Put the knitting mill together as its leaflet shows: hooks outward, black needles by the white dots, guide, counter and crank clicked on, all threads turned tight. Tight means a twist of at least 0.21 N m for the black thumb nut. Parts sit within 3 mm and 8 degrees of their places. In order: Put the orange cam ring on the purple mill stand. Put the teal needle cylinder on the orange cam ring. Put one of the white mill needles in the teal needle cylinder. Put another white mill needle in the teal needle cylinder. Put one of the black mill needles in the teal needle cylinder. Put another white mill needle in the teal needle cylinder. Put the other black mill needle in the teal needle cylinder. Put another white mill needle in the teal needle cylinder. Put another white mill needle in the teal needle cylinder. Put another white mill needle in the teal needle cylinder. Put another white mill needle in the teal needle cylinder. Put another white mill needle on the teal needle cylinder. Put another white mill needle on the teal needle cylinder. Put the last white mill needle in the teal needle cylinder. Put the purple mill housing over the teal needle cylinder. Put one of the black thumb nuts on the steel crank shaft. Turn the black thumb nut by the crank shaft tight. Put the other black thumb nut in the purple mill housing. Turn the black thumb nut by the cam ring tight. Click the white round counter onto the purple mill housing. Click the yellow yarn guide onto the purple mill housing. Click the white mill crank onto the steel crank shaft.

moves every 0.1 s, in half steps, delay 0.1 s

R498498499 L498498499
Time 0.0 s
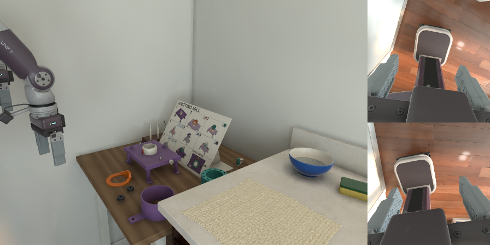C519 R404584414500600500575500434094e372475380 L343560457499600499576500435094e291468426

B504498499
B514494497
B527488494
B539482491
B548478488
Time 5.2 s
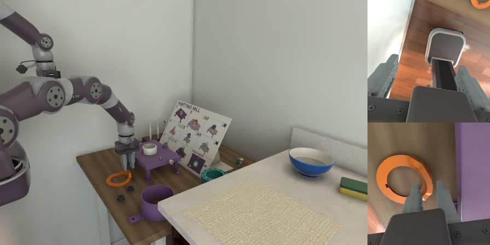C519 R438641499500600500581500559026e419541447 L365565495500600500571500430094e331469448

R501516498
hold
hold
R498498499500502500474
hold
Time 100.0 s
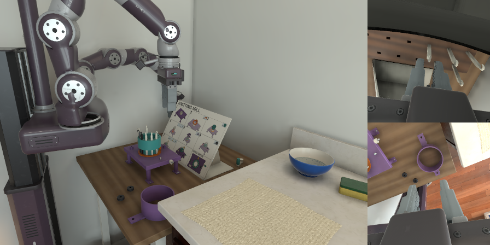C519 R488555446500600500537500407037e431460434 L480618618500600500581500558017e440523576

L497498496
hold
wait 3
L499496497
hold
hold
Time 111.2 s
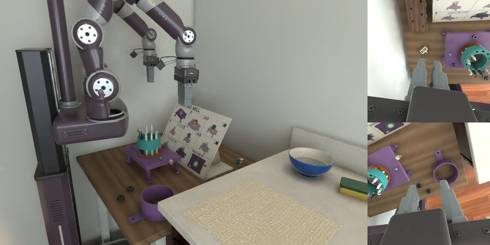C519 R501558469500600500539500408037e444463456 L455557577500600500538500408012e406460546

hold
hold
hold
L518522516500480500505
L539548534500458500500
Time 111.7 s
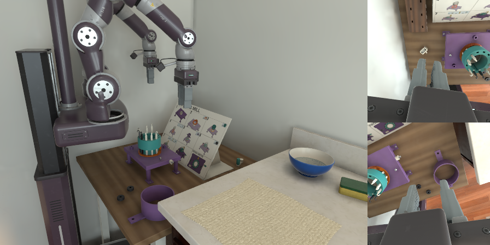C519 R500559469500600500539500408037e444464456 L456558578500600500540500408012e406461546

L556570552500440500500
L568582563500430500500
L571588567501424498500
L571588567502422496500
L569588566502422496500
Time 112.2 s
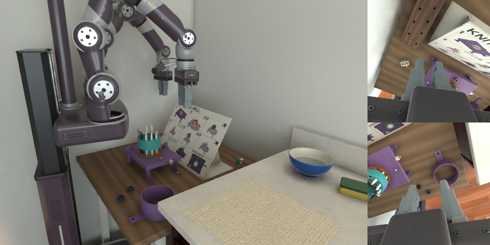C519 R501559469500600500539500408037e444464456 L472579593499600499585501447017e429471562

L569588566502422496500
L570586564502424496500
L572586565502422496500
L571588567504422497500
L568586563504426497500
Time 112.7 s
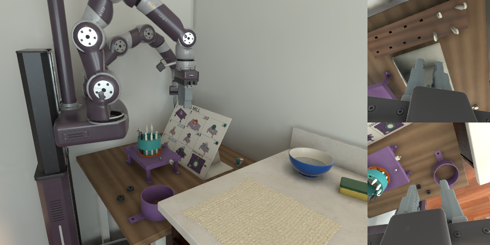C519 R501559469500600500539500408037e444464456 L491603610499600499599501517017e449495579

L559574556502434496500
L545556544502448496500
L524532524502470496500
R497498496 L508510506
hold
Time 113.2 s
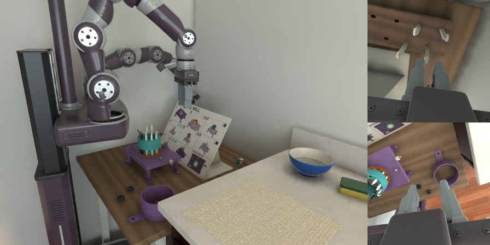C519 R501559469500600500539500408037e444464456 L503618622499600499581501559017e458520587

hold
hold
hold
L500498500
hold
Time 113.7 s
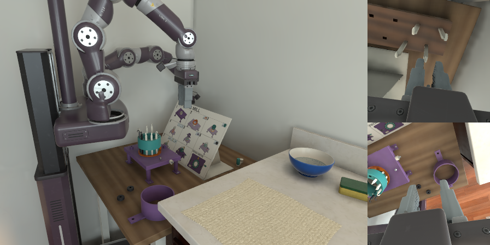C519 R501559469499600500539500408037e444464456 L503618622500600500581500559017e458520587

hold
L499498497
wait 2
L495510497
L492522494
L492532494502500501500
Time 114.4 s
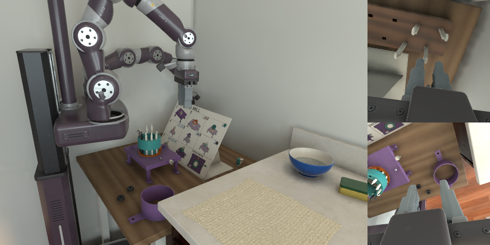C519 R501559469500600500539500408037e444464456 L503620621500600500581500559017e458520587

L496536495
L497534496
L498528499
L498514499
hold
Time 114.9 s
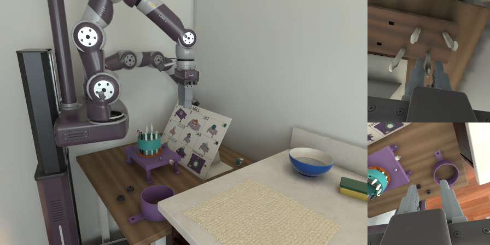C519 R501559469500600500539500408037e444464456 L502629621500600500581500559017e460527587

hold
hold
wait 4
L496496498500500500483
hold
L498498499
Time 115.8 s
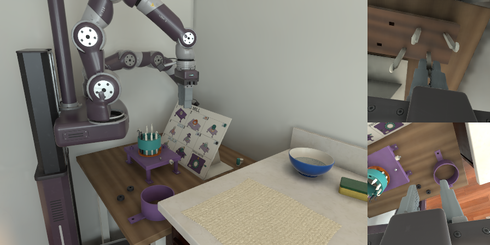C519 R501559469499600500539500408037e444464456 L502629620500600500581500559007e459527587

hold
L498486499
L498464499
L498436499500506500500
L497412496500514500500
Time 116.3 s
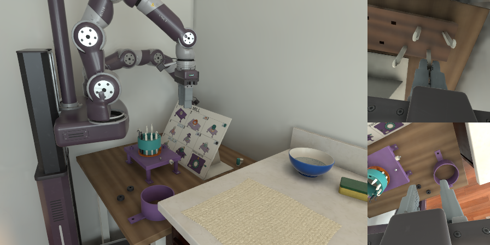C519 R501559469499600500539500408037e444464456 L502624621500600500581500558007e459524587

L497392496500526500500
L496380495499542502500
L484380487499554502500
L467390472499562502500
L446414451499566502500
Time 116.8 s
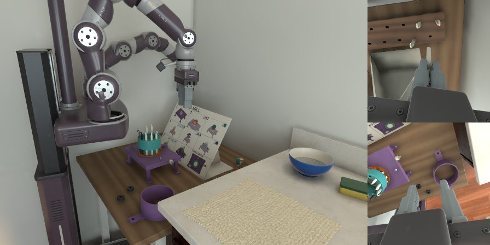C519 R501559469499600500539500408037e444464456 L500595619501600501597499526007e453503583

L424446433498566504500
L409472420498564504500
L402490415498560504500
L403498413499556502500
L404500411499556502500
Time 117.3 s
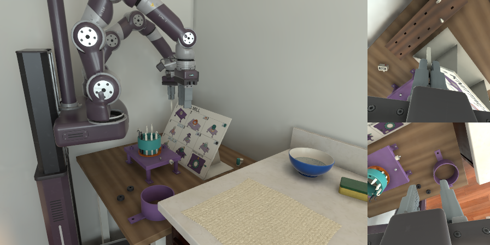C519 R501559469499600500539500408037e444464456 L479585600501600501595499468007e439481571

L410500405499560502500
L423498398498562504500
L446498388498562504500
L476500379499562502500
L502500372499560502500
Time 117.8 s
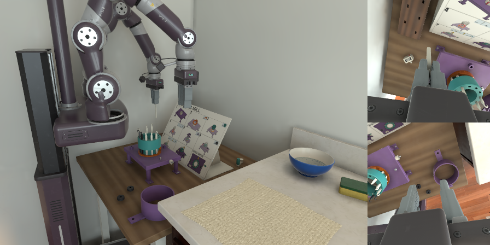C519 R500559469499600500539500408037e444464456 L460585573500600501563501423007e425470556

L521498371497558501500
L530498371496558500500
L531500372496558500500
L530500374496556500500
L530502378496554500500
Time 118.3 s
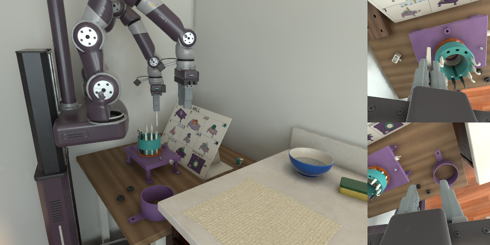C519 R501559469500600500539500408037e444464456 L466585539500600502514502401007e427469541

L525508398496546500500
L516516427496532500500
L508514459496518500500
hold
L499500497
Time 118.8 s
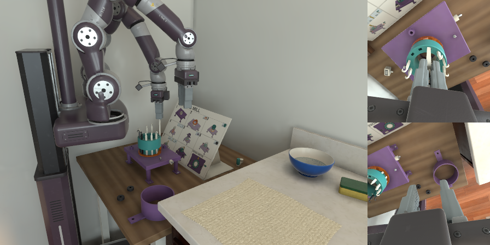C519 R501559468500600500539500408037e444464456 L471588519500600500484500401007e433473530

hold
hold
L498502499
L496504500
L491506500501498498500
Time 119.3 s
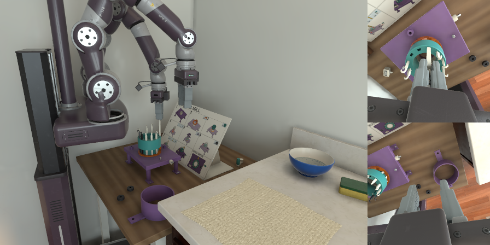C519 R501559469499600500539500408037e444464456 L471588519500600500484500401007e433473530

L491508500
L493516501
L495526502
L493546501
L493570501
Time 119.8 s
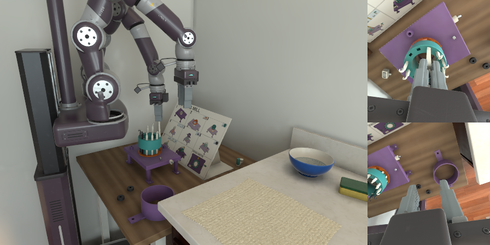C519 R500559468500600500539500408037e444463456 L471590519502600500484501401008e433473530

L495576502
L504500502500500500500
L502500501
hold
L497502501
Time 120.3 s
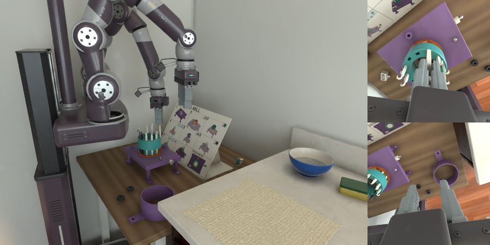C519 R501559469499600500539500408037e444464456 L471594519502600501485501401007e436476529

hold
hold
L497498501
L495494502499500502500
L492492503
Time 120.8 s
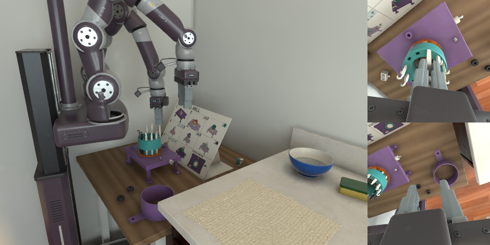C519 R501559469499600500539500408037e444464456 L471594519502600501484501401007e436476529

L492492503498500504500
hold
hold
hold
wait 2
L497500501
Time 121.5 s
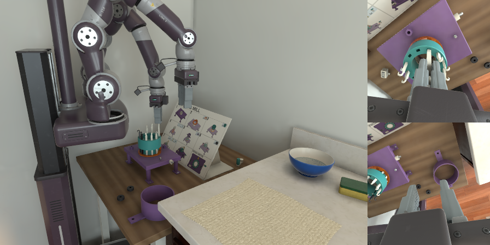C519 R501559469499600500539500408037e444464456 L470593519500600500484500401007e435475529

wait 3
L497504501
L496508503501500503500
L497510501
L499510502
L499506502
